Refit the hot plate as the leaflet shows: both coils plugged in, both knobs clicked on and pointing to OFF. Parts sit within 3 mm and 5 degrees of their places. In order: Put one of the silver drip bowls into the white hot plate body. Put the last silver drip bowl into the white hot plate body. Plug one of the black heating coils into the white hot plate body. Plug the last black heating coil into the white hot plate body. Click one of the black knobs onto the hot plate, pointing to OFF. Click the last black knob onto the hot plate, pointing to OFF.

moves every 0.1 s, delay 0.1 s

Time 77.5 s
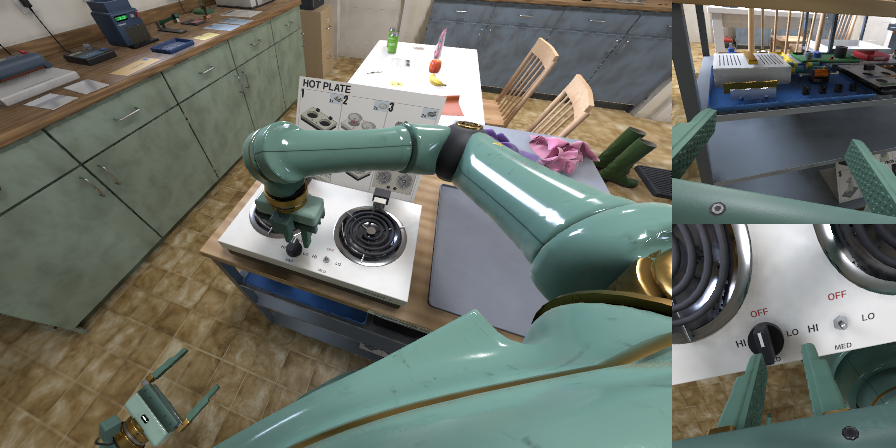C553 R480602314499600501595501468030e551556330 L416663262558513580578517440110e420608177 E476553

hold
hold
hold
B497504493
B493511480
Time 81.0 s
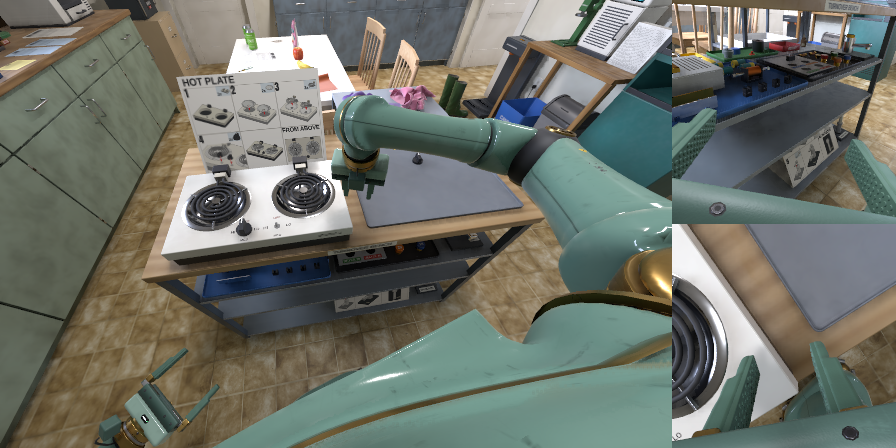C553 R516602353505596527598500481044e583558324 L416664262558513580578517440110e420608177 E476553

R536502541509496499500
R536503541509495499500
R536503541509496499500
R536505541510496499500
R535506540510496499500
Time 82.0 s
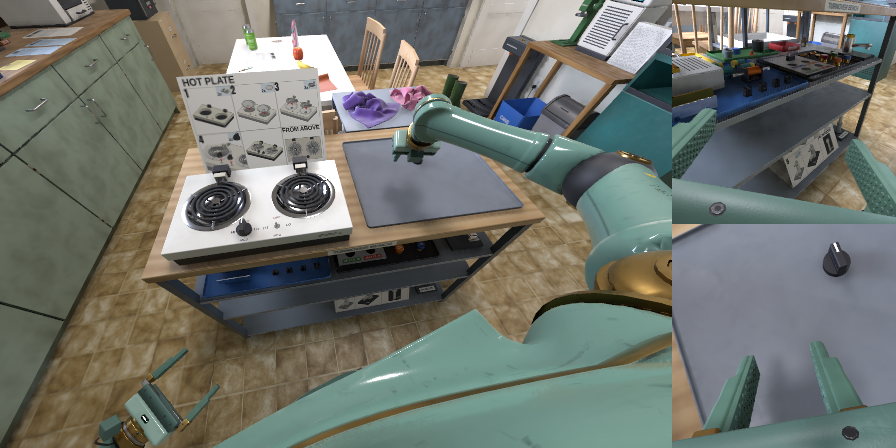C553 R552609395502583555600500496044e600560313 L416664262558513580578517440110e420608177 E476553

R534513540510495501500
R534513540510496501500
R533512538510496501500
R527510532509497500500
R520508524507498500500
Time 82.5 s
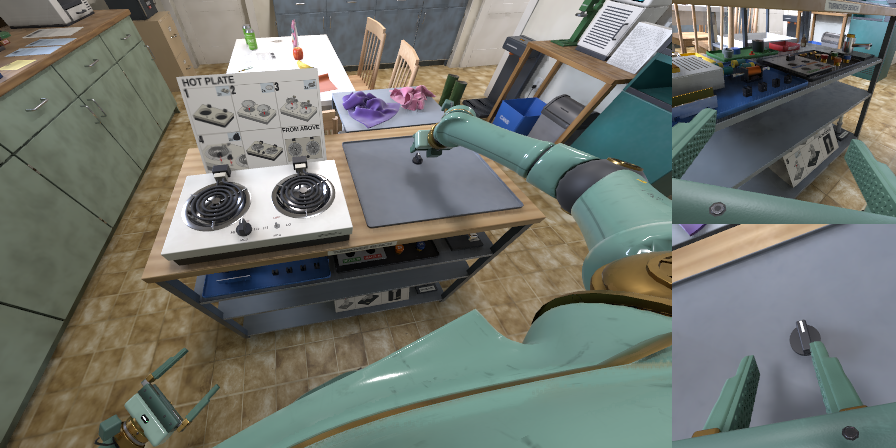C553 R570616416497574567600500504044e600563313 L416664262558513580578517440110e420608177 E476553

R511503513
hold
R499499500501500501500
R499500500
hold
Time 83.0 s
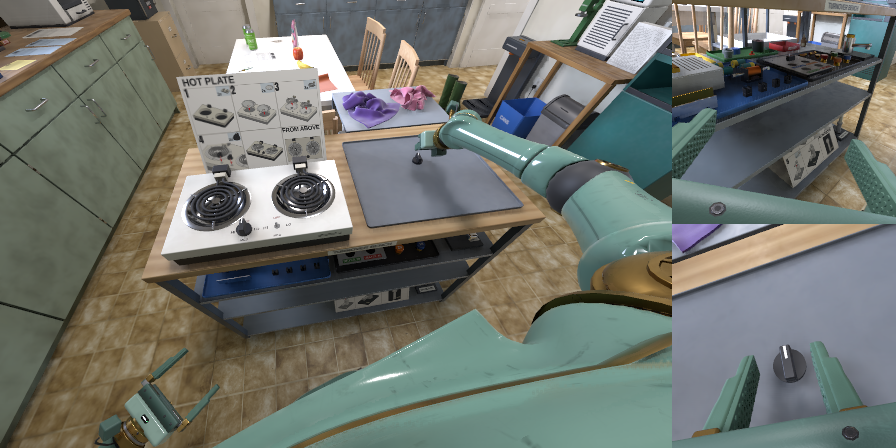C553 R574617421496570571600500506044e597565314 L416664262558513580578517440110e420608177 E476553

R499502501
R498510505500499500500
R497519509500498500500
R498521507500498500500
R499518503
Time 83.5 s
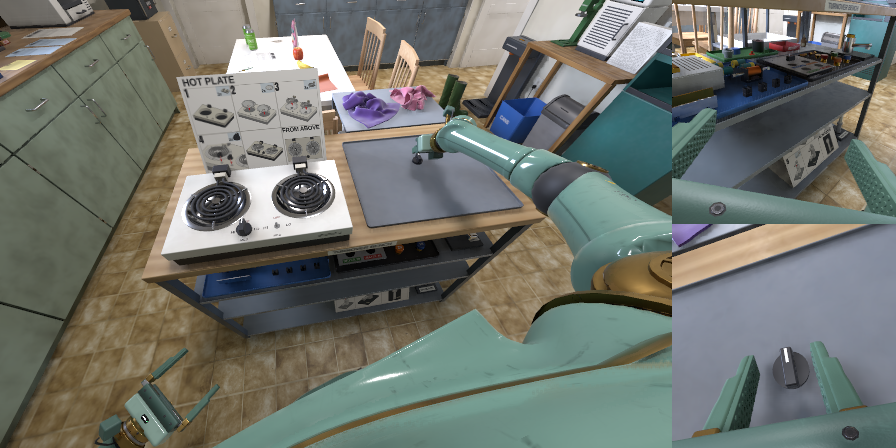C553 R573624423494571570600500508044e592568316 L416664262558513580578517440110e420608177 E476553

R500515500
R500513500
R500508500
hold
hold
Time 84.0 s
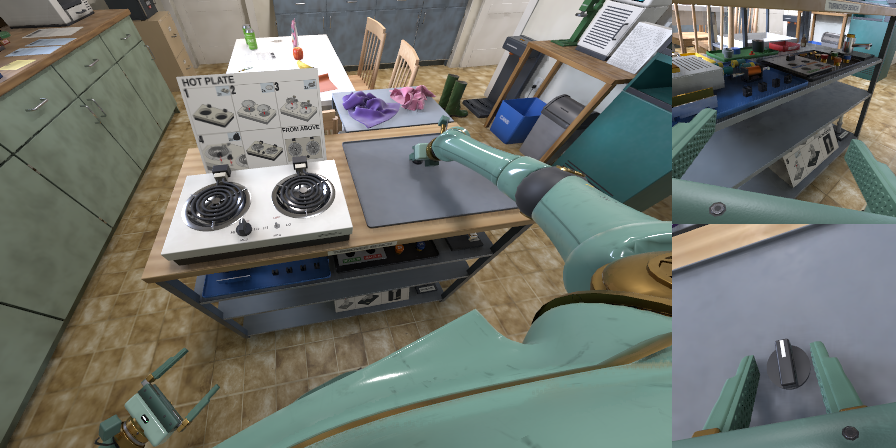C553 R573630424494571570600500508044e589570317 L416664262558513580578517440110e420608177 E476553

hold
R500500500500500500460
R500500500500500500460
R500499500500500500470
hold
R500498499
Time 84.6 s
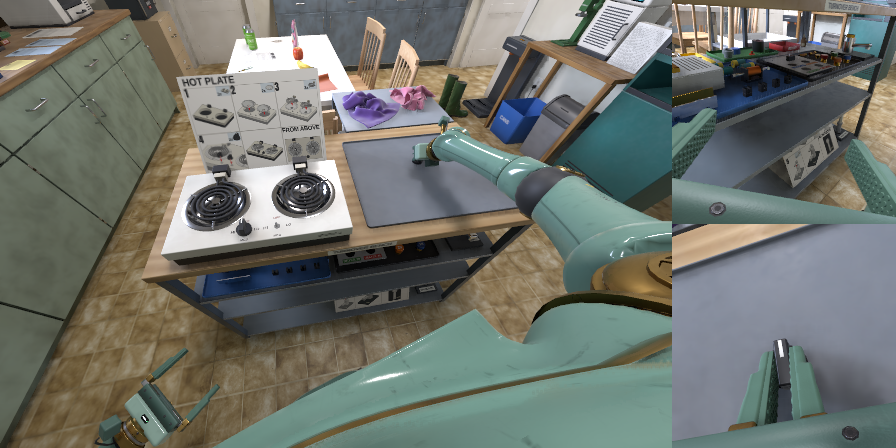C553 R573630424494571570600500508011e589570317 L416664262558513580578517440110e420608177 E476553

R500490499
R500481499
R496471497500499500500
R490467493
R478471483499498501500
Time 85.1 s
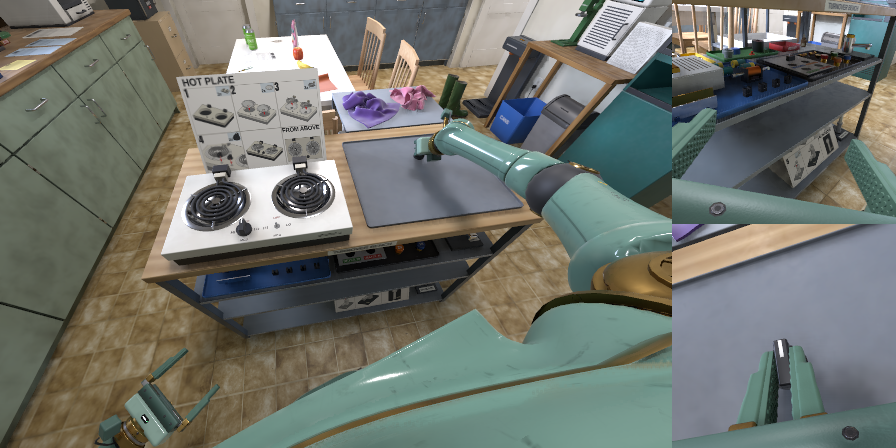C553 R572620423494570571600500509011e595566315 L416663262558513580578517440110e420608177 E476553

R467477474
R460481469
R457482468499499500500
R457483467499498500500
R456483467
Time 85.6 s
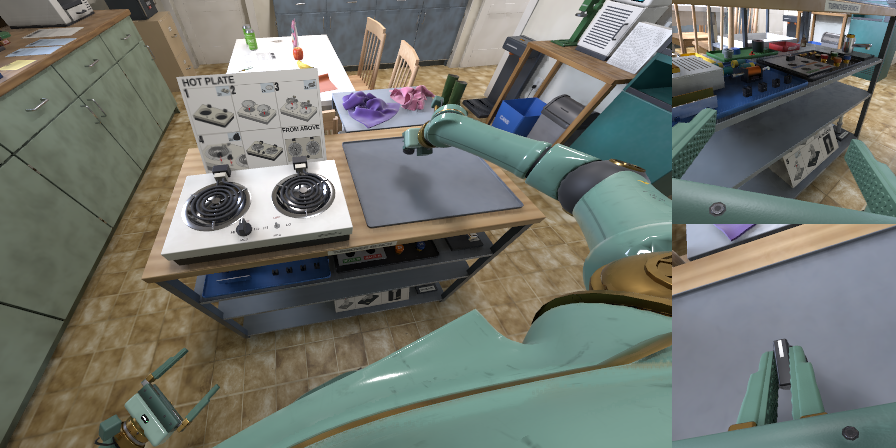C553 R554608409492571570599500511011e601563312 L416664262558513580578517440110e420608177 E476553

R456484466
R456486466499499500500
R456489466
R455492466500498500500
R454494466
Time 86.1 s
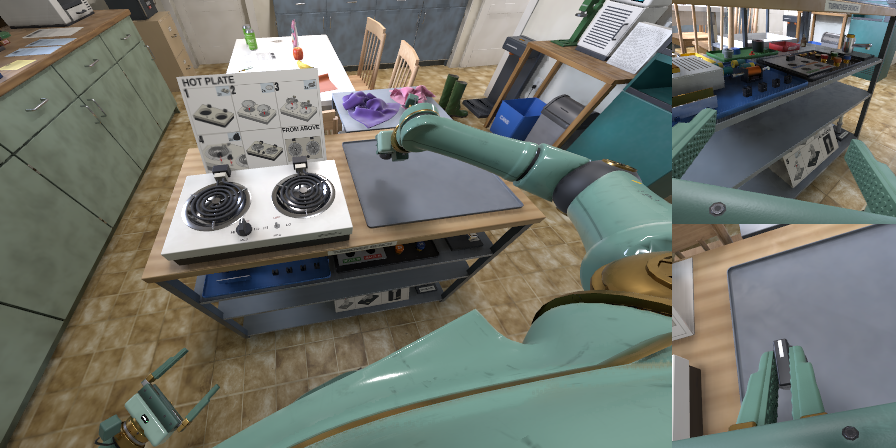C553 R531601391491571570599501512011e596565314 L416664262558513580578517440110e420608177 E476553

R454497466499499499500
R453499465499499499500
R454499465
R455499465500499500500
R455500466
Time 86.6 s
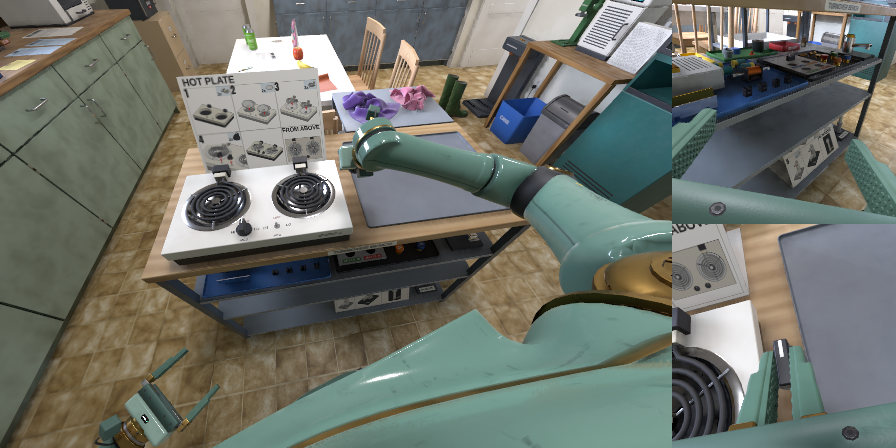C553 R507599372490571570599500514011e580573319 L416664262558513580578517440110e420608177 E476553

R454500466500499500500
R454499465500498500500
R456499465
R457500466500499500500
R458503468
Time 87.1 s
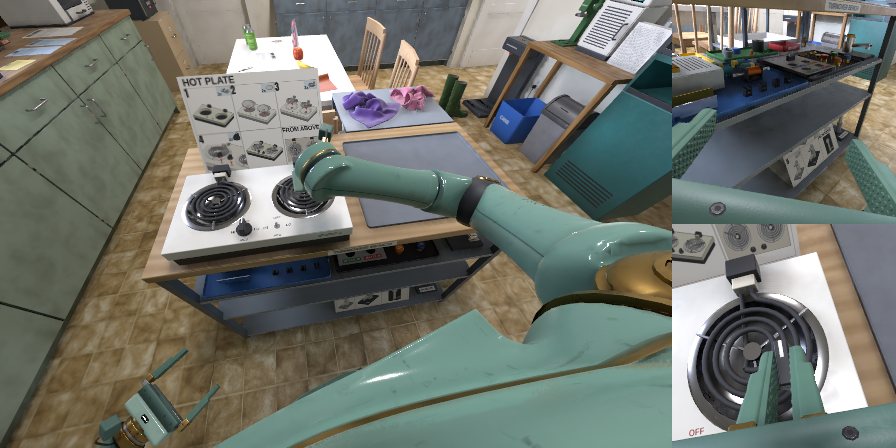C553 R483599354488571570599500516011e556581320 L416664262558513580578517440110e420608177 E476553

R460506470500499500500
R464509472
R469511475
R475511480
R482508485
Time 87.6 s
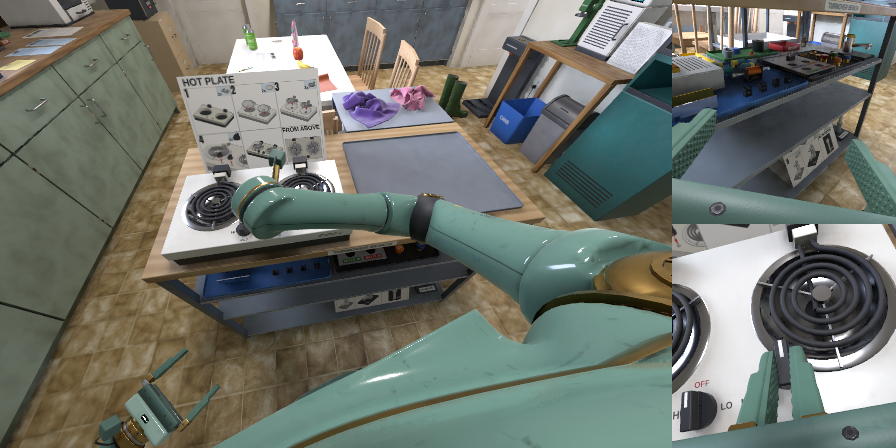C553 R465603340488571570599500517011e540585315 L416664262558513580578517440110e420608177 E476553

R491504492
hold
hold
hold
R502503499
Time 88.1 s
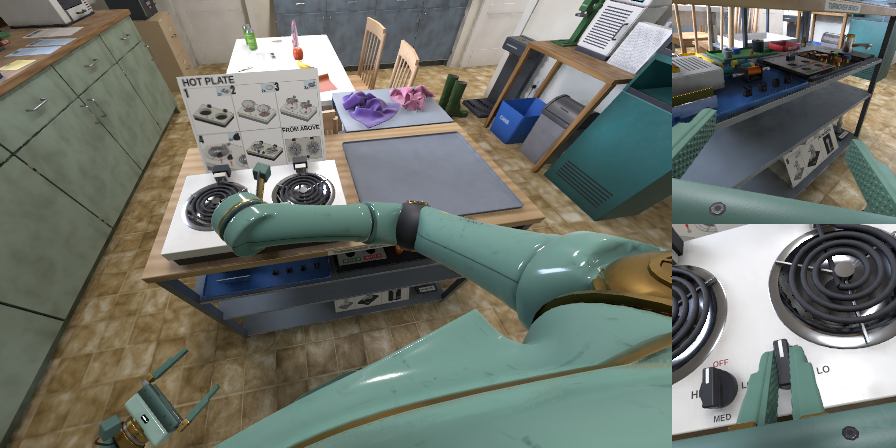C553 R460606336487571569598500517011e535586312 L416664262558513580578517440110e420608177 E476553

R504506499
R503506499
R501504499
R500505500
R501505500
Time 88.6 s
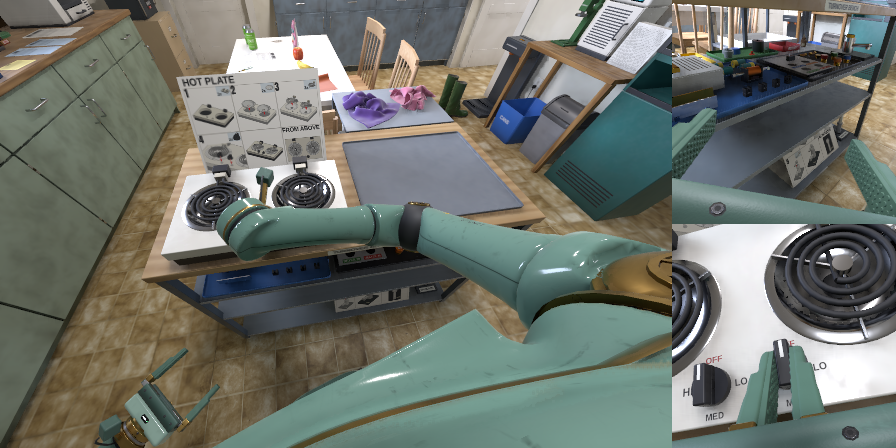C553 R461609336487571569598500517011e536587312 L416664262558513580578517440110e420608177 E476553

R501505500
R500506500
R500503500
hold
hold
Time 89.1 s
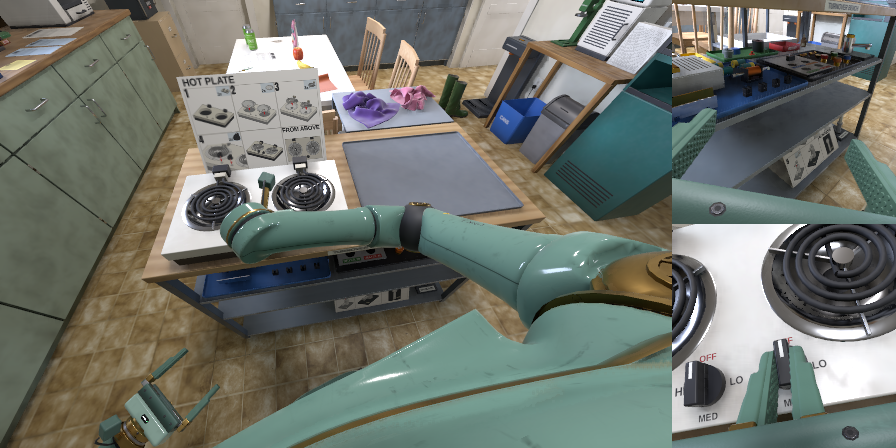C553 R461611336487571569598500517011e537587312 L416664262558513580578517440110e420608177 E476553

R500502500
R500504500
R500506500
R500505500
R500505500500500499500
hold
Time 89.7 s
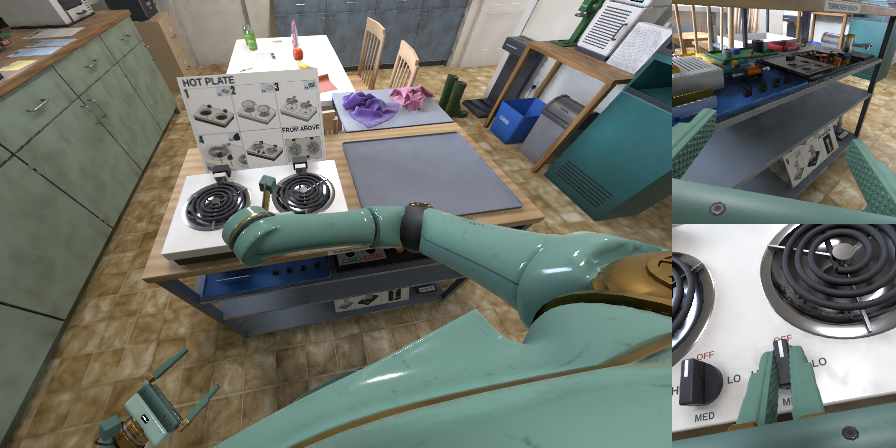C553 R461612336487570570598500517011e537587312 L416664262558513580578517440110e419608177 E476553

hold
R500501500
R500498500500499500500
hold
hold
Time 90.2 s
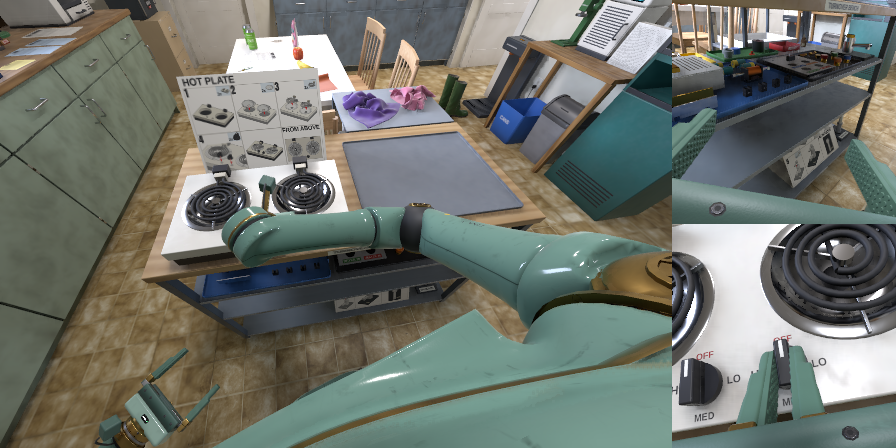C553 R461612335487570570598500518011e537588312 L416664262558513580578517440110e420608177 E476553

hold
R500499500
hold
R500495500
R500492500500501500500
R500494499
hold
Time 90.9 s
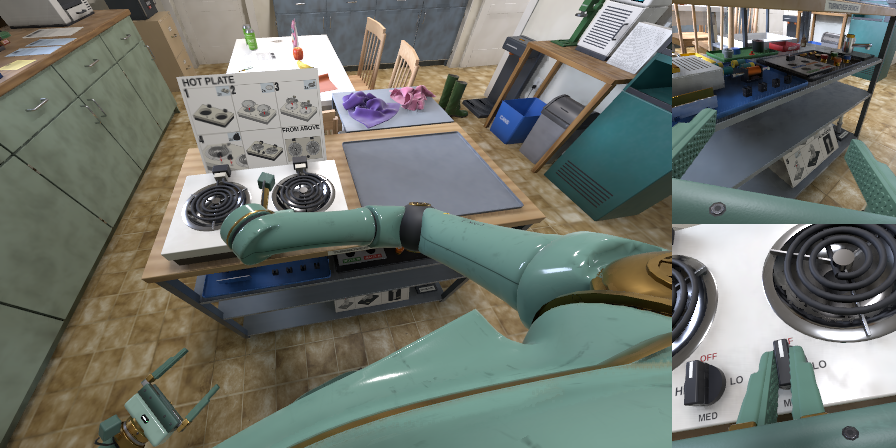C553 R461609336488570570598500517011e536587312 L416663262558513580578517440110e420608177 E476553

R500500500500500500500
hold
hold
R501504500
R501508500
R500508500
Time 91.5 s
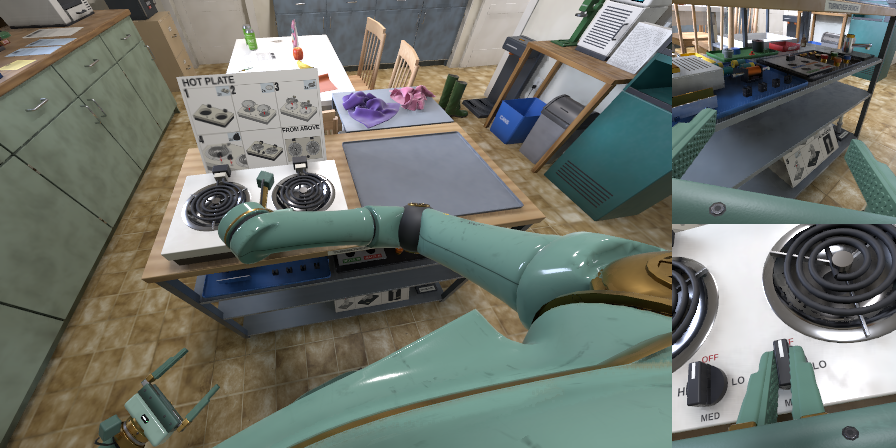C553 R461611336488570570598500517011e537588312 L416664262558513580578517440110e420608177 E476553

R500506499
hold
hold
R500501500
R500498500
R500498500500500500500
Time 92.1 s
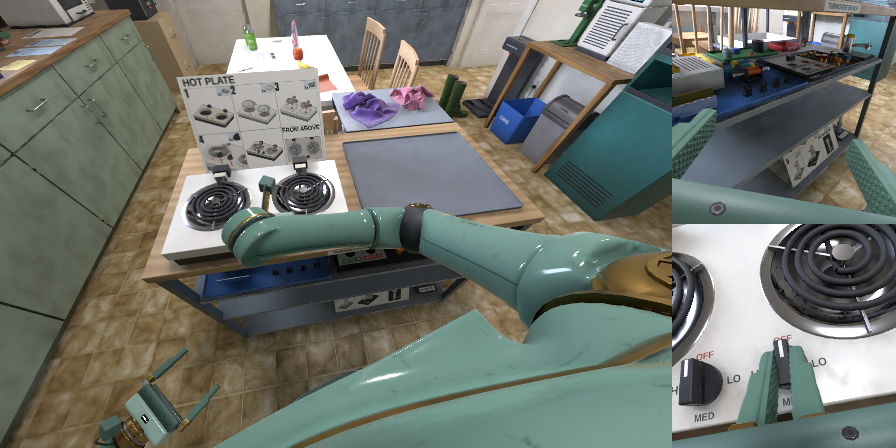C553 R461612336488570570598500517011e537588312 L416664262558513580578517440110e420608177 E476553

hold
hold
R500498500500500500519
hold
hold
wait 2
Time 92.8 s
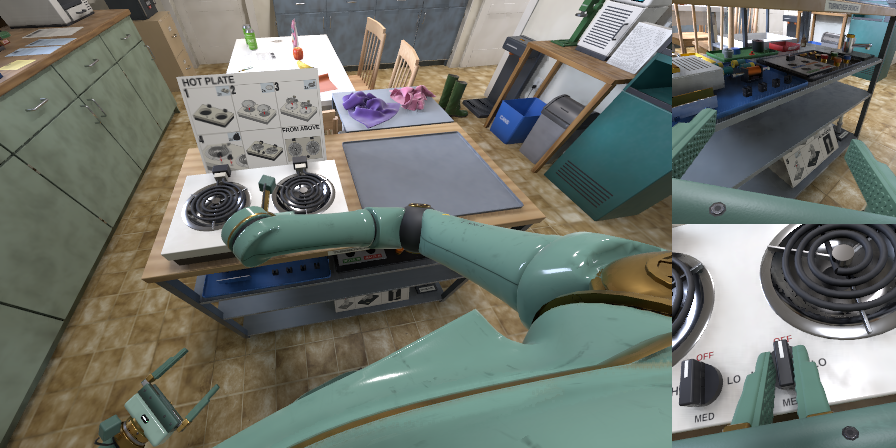C553 R461611336488570570598500517030e537588312 L416664262558513580578517440110e420608177 E476553

hold
R502494499
R504483498
R512475500e505498503
R522473506e515498506
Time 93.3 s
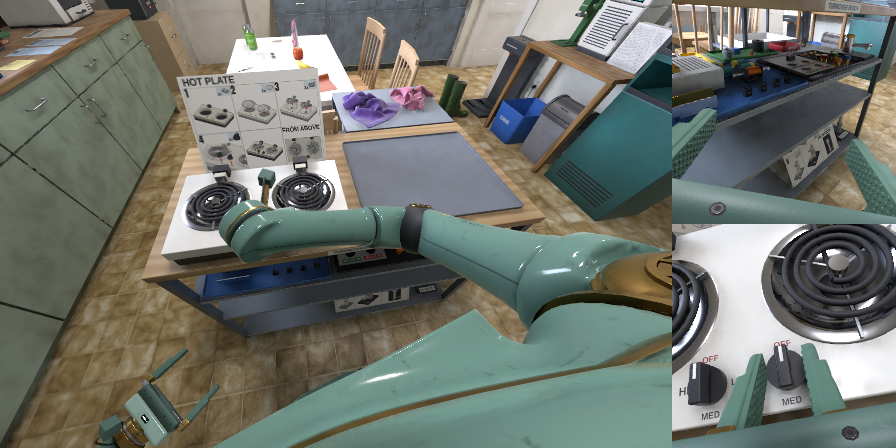C553 R462607335487570570598500517030e537588312 L416664262558513580578517440110e420608177 E476553

R533477514
R542485522
R546490527
R548492529
R549493529
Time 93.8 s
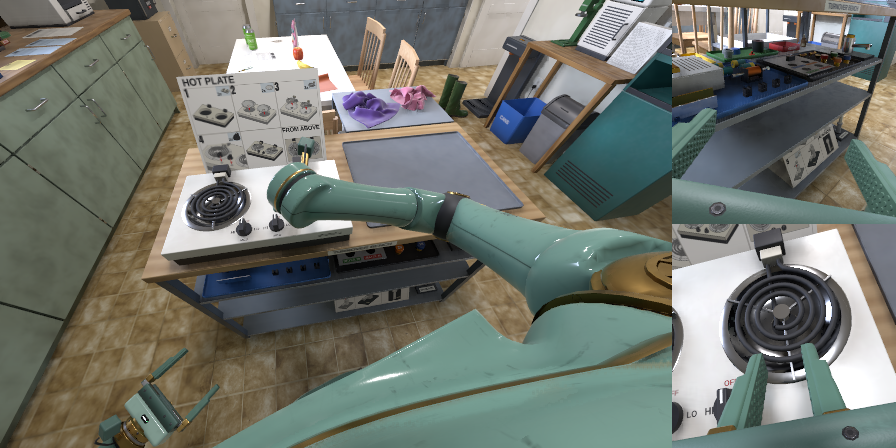C553 R482597345487570570598500518030e553585317 L416663262558513580578517440110e420608177 E476553

R548493529
R548493529499500500500
R547494529
R548493529
R548493528
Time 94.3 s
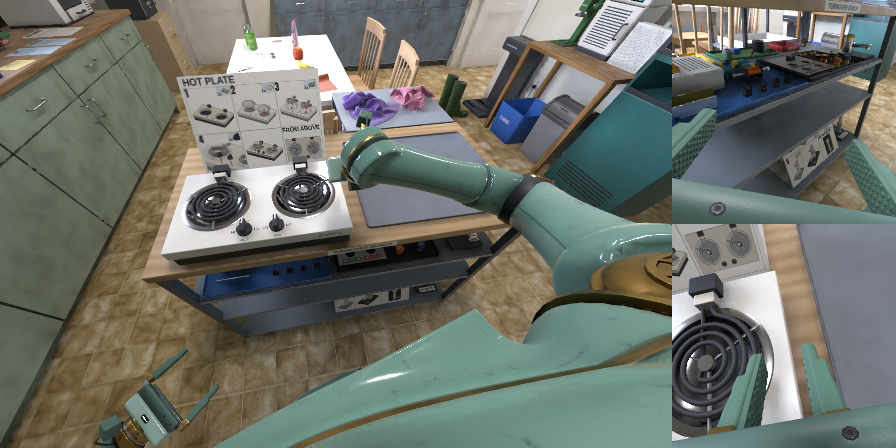C553 R510594363487571570598500518030e586572317 L416663262558513580578517440110e420608177 E476553

R544493526
R535494521
R522496514
R510499506
hold
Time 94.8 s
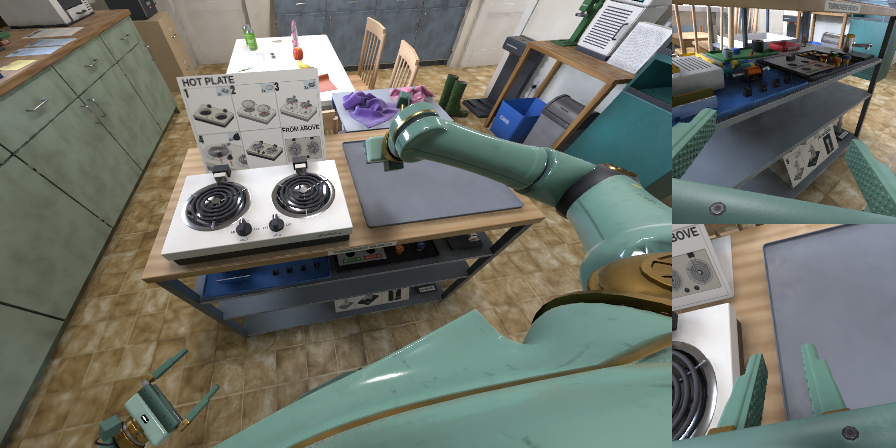C553 R525591372488571570598500518030e600565312 L416663262558513580578517440110e420608177 E476553

R500499499
hold
hold
hold
hold
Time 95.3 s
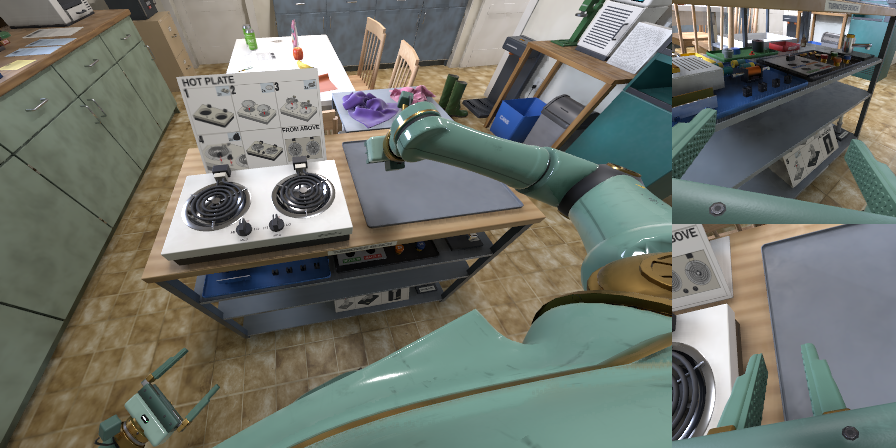C553 R525591372488571570598500518030e600565312 L416663262558513580578517440110e420608177 E476553

hold
hold
hold
hold
hold
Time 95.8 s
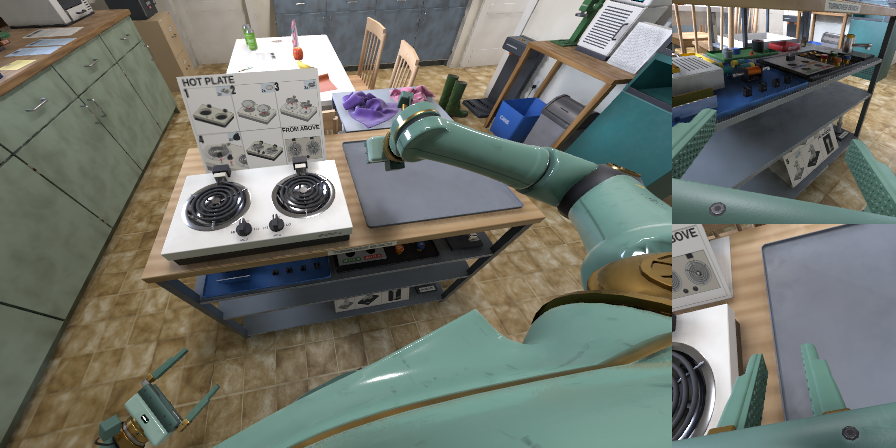C553 R525591372488571570598500518030e600565312 L416663262558513580578517440110e420608177 E476553

done
